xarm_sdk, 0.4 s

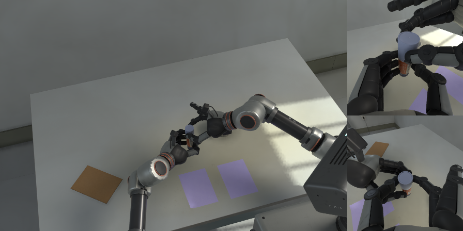R 663 162 856, 43 73 -53, 89 -45 11, 23, tips 0 -20 144, 23 96 135, 0 21 146, -23 96 135. L 663 166 804, 64 -69 -34, -73 -68 0, 24, tips 0 21 144, 23 -18 146, 0 -21 146, -23 -17 146. Camera -269 416 2005, 66 -14 -74, -26 -96 -5
right.set_servo_cartesian([662.5, 161.6, 856.2, 168.7, -57.2, 72.6])
right.set_gripper_position(158)
right.move_thumb(0.0, -20.5, 144.0)
right.move_index(23.0, 95.8, 135.1)
right.move_middle(0.0, 20.7, 146.2)
right.move_ring(-23.0, 95.8, 135.1)
left.set_servo_cartesian([663.1, 166.0, 803.6, 179.7, -69.9, -46.8])
left.set_gripper_position(159)
left.move_thumb(0.0, 20.7, 144.3)
left.move_index(23.0, -18.3, 146.0)
left.move_middle(0.0, -20.5, 146.4)
left.move_ring(-23.0, -17.3, 145.5)

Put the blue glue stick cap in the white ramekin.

right.set_servo_cartesian([661.9, 161.3, 866.4, 168.7, -57.2, 72.6])
right.set_gripper_position(57)
right.move_thumb(0.0, 9.8, 128.6)
right.move_index(23.0, 89.8, 140.1)
right.move_middle(0.0, -26.0, 116.7)
right.move_ring(-23.0, 89.8, 140.1)
left.set_servo_cartesian([663.2, 166.6, 803.7, 179.5, -70.0, -46.5])
left.set_gripper_position(60)
left.move_thumb(0.0, -9.4, 129.2)
left.move_index(23.0, -0.6, 139.0)
left.move_middle(0.0, -0.7, 139.4)
left.move_ring(-23.0, -2.0, 139.6)
